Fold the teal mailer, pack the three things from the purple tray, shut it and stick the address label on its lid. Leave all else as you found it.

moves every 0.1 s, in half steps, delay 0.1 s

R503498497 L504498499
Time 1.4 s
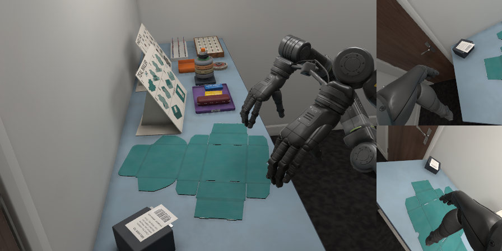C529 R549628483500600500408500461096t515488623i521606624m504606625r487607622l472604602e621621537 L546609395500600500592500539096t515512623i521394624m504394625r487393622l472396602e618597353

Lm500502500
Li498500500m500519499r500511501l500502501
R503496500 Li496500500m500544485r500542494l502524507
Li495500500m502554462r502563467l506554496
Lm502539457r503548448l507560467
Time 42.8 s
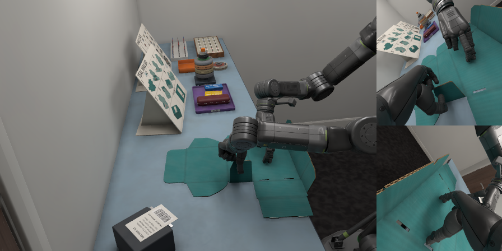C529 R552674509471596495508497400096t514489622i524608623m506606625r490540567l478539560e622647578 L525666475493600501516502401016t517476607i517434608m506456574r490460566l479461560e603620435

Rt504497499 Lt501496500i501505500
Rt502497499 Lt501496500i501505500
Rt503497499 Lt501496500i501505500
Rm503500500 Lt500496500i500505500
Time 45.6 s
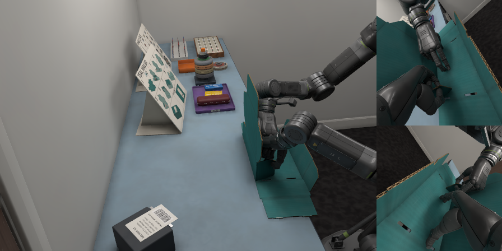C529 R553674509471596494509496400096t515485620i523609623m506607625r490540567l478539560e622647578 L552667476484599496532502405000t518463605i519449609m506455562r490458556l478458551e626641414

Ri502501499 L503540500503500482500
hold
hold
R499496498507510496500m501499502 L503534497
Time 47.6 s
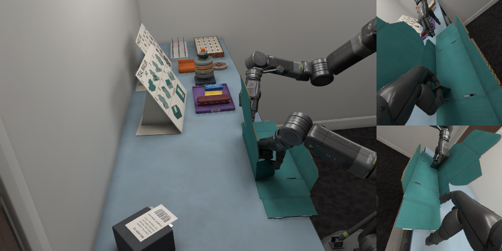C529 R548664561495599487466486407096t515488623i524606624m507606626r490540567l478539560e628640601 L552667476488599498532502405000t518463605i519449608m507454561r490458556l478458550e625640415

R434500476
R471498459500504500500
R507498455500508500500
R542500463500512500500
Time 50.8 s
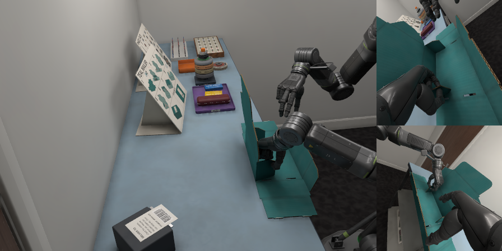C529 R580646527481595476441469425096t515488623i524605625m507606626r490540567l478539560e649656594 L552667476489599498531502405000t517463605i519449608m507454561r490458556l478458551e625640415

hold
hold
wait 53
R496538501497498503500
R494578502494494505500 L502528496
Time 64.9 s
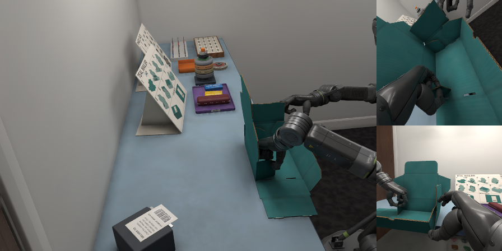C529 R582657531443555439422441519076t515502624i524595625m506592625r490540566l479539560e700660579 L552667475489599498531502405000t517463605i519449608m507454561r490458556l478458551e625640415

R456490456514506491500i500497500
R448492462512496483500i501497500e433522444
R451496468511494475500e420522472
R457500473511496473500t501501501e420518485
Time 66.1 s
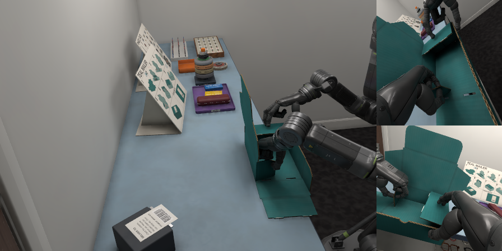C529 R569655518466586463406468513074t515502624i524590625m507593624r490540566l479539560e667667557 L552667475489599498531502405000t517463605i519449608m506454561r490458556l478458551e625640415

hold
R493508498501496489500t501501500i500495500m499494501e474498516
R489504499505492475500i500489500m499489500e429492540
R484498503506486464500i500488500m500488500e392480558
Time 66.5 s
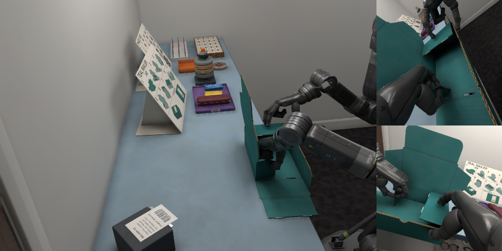C529 R569655518469588463405471512073t515502624i524587625m506592625r490540566l479539560e662667560 L552667475489599498531501405000t517463605i519449608m506454561r490458556l478458551e625640415

R483496504509484457500t500501500i500488500m500488500e377468562 L500528497
R485494504509484457500i500489500m500488500e380458559 L499528496
R487494506510484456500i500495500m499488500e385448555
R488496507511482463500i500496500m499488500e404446553
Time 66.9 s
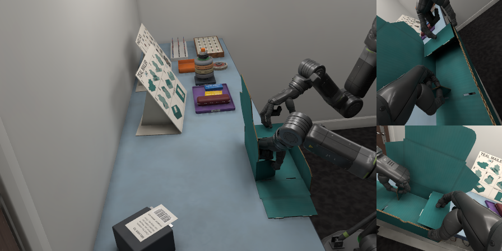C529 R567653518491594466400491503062t515502624i524573625m507585625r490540566l479539560e645662569 L552667475489599498531502405000t517463605i519449608m506454561r490458556l478458551e625640415

R486500509511474473500m499488500e430452547 L499526496
R486504509512468483500t500517500i499492499m499495499r500500499l500500499e451464535
R488506507511462491500t502535496i498485496m499489496r500500497l500500497
R488506507512460495500t504548487i497479492m499483493l501500497
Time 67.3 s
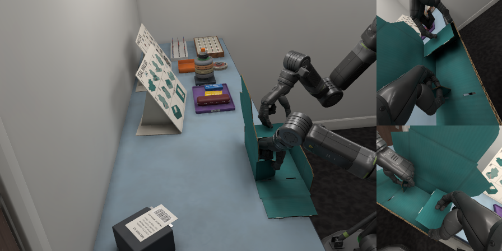C529 R566652519514596474402510483041t515513625i523565625m507572624r490540566l479539559e628652578 L552667475489599498531501405000t517463605i519449608m506454561r490458556l478458551e625640414

R488506507512460495500t504538486i498486495m499480494r500500497l501501497
R487504506510460497500t498488504i502515504m500506505r500500502l500500502
R487504503510460497500t498480507m501514507r500500502l500500502
R485504504510462500500i502516504l500499502
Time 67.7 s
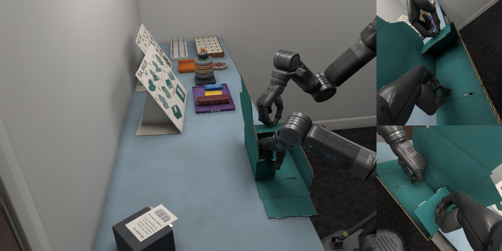C529 R564653520520597485409513461000t517543618i522555621m506557620r490540563l479540557e624648580 L552667475489599498531501405000t517463605i519449608m506454561r490458556l478458551e625640414

R488506505507462502500i501510502m501511504r500500501l500500501
R490508503505460506500i501507502m500511504l500500501
R493508504502460509500i501506501m500511504
R494510505499462511500m500512504
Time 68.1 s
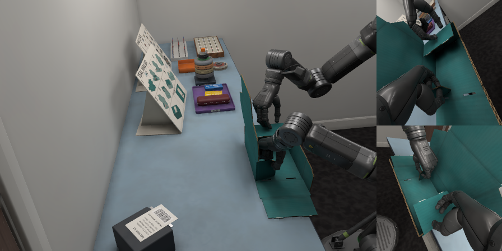C529 R563653521520598497424514436028t515525624i524571626m506565623r490540566l479539559e619643582 L552667475489599498531501405000t517463605i519449608m506454561r490458556l478458551e625640415

R494510505497462513500i500502500
R494510505499462511500i500498500m500512504
R493510504498460510500i499496499m500513504
R494512505498460510500m501512504
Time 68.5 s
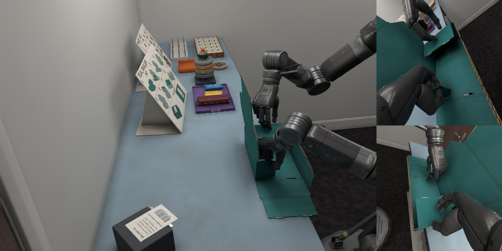C529 R562653522513599500440508421031t515524624i524573626m506567624r490540566l479539559e620643584 L552667475489599498531501405000t517463605i519449608m506454561r490458556l478458551e625640415

R492512506493460511500i500498500m501511504
R492512506491462508500m500508503
R491512508488462507500m500506502
R491512508488462507500m500503501
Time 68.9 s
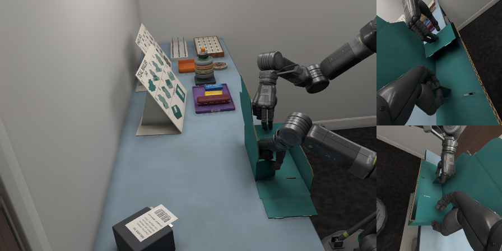C529 R561654523505600498463500407033t515524624i524570625m507575627r490540566l479539559e619642586 L552667475489599498531501405000t517463605i519449608m506454561r490458556l478458551e625640415

R492510509489462509500m500501501
R492510506491466508500m500500501 L499524496
R494512505497474505500m500499501 L496516495
R494518502504482502500m500498500 L496508495
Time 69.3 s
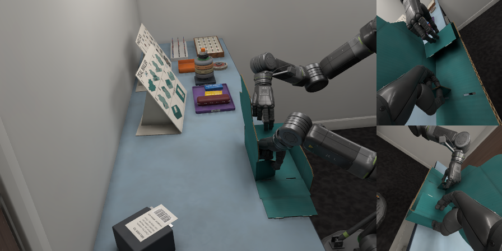C529 R559656524500600491490491401033t515524624i524570626m507575627r490540566l479539559e619640587 L552667475489599498531501405000t517463605i519449608m506454561r490458556l478458551e625640414

R496526501514492499500m500497500 L493502495
R500530500524496498500m500497499 L492498496
R503528503534498498500m500497499 L495498497
R505520506533498499500m500497499
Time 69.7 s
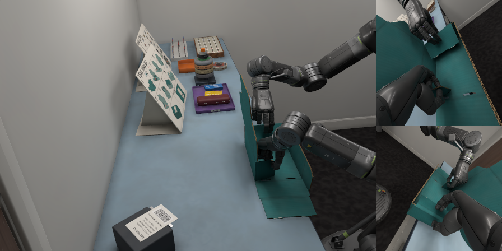C529 R559659524500600498496498400032t515524624i524570626m507572627r490540566l479539559e617639586 L551667475490600498531501405000t517463606i519449609m506455562r490458556l478458551e624639415

R505508506520498499500m500497500
Ri500499500 L499502498
Rm500497499
hold
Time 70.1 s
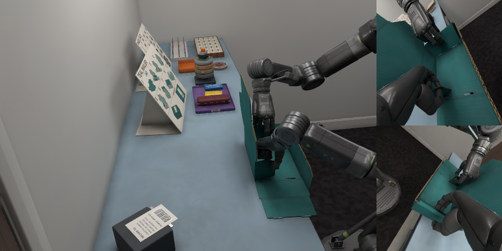C529 R559662525501599513497513401031t515524624i524570626m507571626r490540566l479539559e614637585 L551667475491600498531501405000t517463606i519449609m506455562r490458556l478458551e624639415

Ri499499499
R501500502t500501500
R503504500503502500500t500504500i500499500m500498499
R503508500506502501500i500501500m500499499
R502512499506500501500t500504500
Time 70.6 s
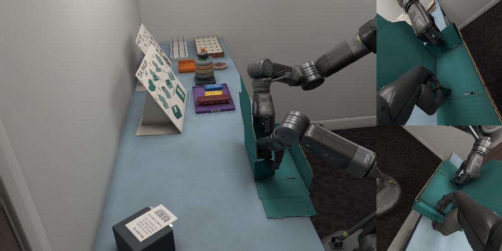C529 R559662525501599514497514401029t515526624i523570625m507570625r490540566l479539559e614637585 L551667475491600498531501405000t517463606i519449609m506455562r490458556l478458551e624639415

R502512499507500499500t500503500m500501500
R502514499507500499500t500503500i500501500
R502512499507500499500t500503500
R501508502t500503500i500501500m500501500
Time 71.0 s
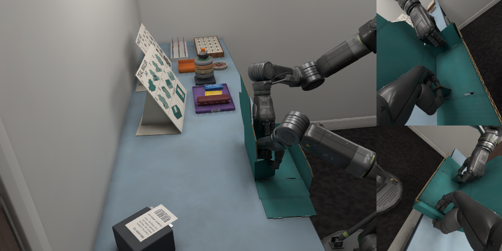C529 R559665525501598518497518402026t515530624i523571625m507571625r490540566l479539559e614637584 L551667475491600498531501405000t517463606i519449609m506455562r490458556l478458551e624639415

Rt500504499i500498500m500498500
Rt500507498i500496500m500496500r500501499l500500499
Rt501508497i500495499m500495499r500501498l500500498
R503502503498500501500t501509497m499495498
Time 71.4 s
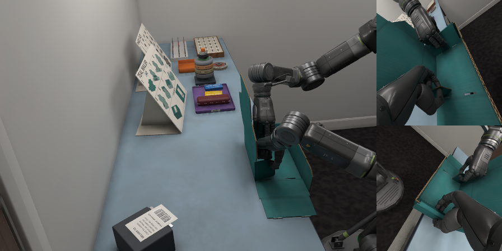C529 R559665525501598520497520402024t515531624i524570625m507570625r490540565l479539559e614637583 L551667475491600498531501405000t517463606i519449609m506455562r490458556l478458551e624639415

Rt501510497i499496499r500500498l501501498
Rt501511497m500496499
R501500502t501512497i500496500
R501500502497502500500t501512496i500496499m500496499r500500499l500500499
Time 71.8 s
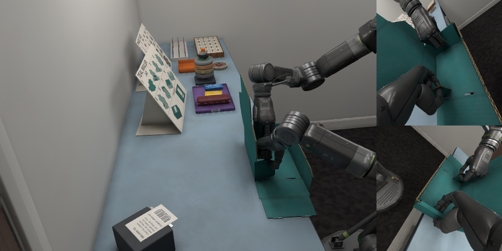C529 R559666525500598520497520402019t515533623i523567625m506568624r490542562l479540557e614637584 L551667475491600498531501405000t517463606i519449609m506455562r490458556l478458551e624639415

Rt501514496i500495499m500495499
R503500503496502498500t501515495l500500499
R501498504494500499500t502516495i499495499m500495499r500499499
R501498504494500499500t502517494i499495499m500495498l500500499
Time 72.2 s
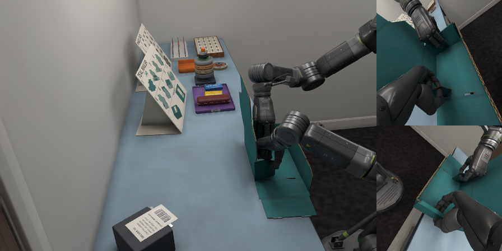C529 R559665526501598519497519402015t515535623i523565624m506565624r490542561l479540556e614637584 L551667475491600498531501405000t517463606i519449609m506455562r490458556l478458551e624639415

R501498504493500501500t502517494i499494499m499494498
R501498504t502518493i499493498m499493497
Rt502519493i499492498m499492497r500500499
Rt502520492m500491497l500500499
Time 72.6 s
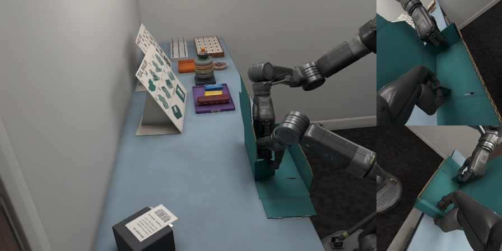C529 R559665526500599516498516401013t515537623i523565625m506565624r490542560l479540555e615638585 L551667475491600498531501405000t517463606i519449609m506455562r490458556l478458551e624639415

Rt502521492i499491497
Rt502522491i499490497m500490497
Rt502523490i499490497
Rt502524490i499489497m499489496
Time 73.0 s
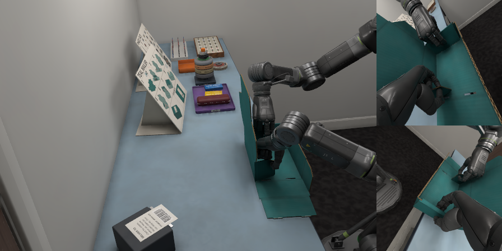C529 R559665526500599515498515401010t515538623i523563624m506563624r490542559l478540554e615638585 L551667475491600498531501405000t517463606i519449609m506455562r490458556l478458551e624639415

Rt503525489l500501499 L500506500
Rt503526488i499489496m499489495r500500499 L502512499
R501500502499502498500t503527487 L503518500
Rt503529486i498489496m500489495 L504524499
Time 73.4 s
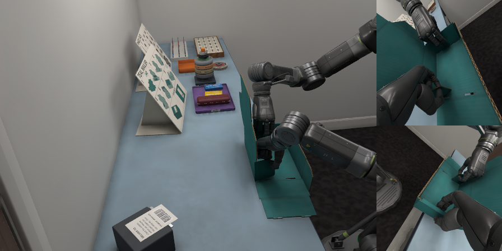C529 R559665526500599516498516401006t515539623i523560624m505560623r490543558l478541553e615638585 L551667475491600498531501405000t517463606i519449609m506455562r490458556l478458551e624639415

R501498502t503529486 L504526499
R501498504t504530485l501500499 L503524497
R499500506496502498500t504531484i499489497m500490496r500499499
R501500507494502499500t504531483i499488496m499489495
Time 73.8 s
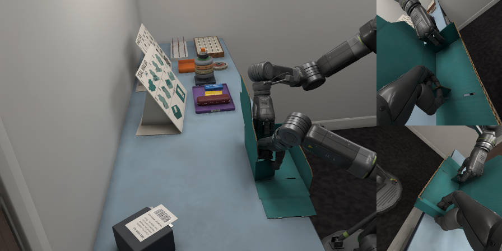C529 R559665527500599516497516401004t515540623i522559624m506560623r490543558l478541553e615638585 L551667475489599498532502405000t517463605i519449608m507455561r490458556l478458551e625640415

R499500508t504532483i499487495m499488494
R500500510497500500500t504532482m499487493
R499500511t505535481i498484494m500484493
R500502513496502498500
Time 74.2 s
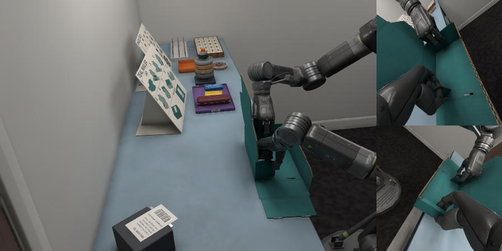C529 R559665527500599513498513401004t515541623i524560624m505560624r490543557l479541552e616638586 L552667475489599498531501405000t517463605i519449608m507455561r490458556l478458551e625640415

R500502513t505536479i497483493m499483492r500500499l500501499
hold
Ri496482492m499482491
hold
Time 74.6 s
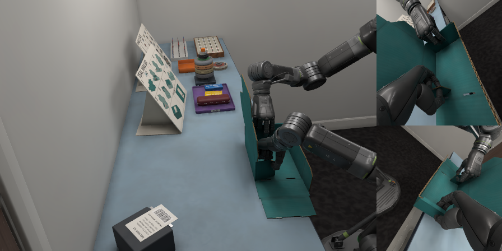C529 R559665527500599512498512401003t515542623i524560625m505561624r490544557l478542551e616638587 L552667475489599498531501405000t517463605i519449608m507454561r490458556l478458551e625640415

hold
R500508510496502498500t504533481i497483493m499484492r500499499 L500516497t503479487i505520483r500499500
R501514507492502499500t502526487i498487495m499488494 L499512498t503483490i504517487
R501522507489502499500t501520491i498490497m499491496 L499506498t502486493i503514490
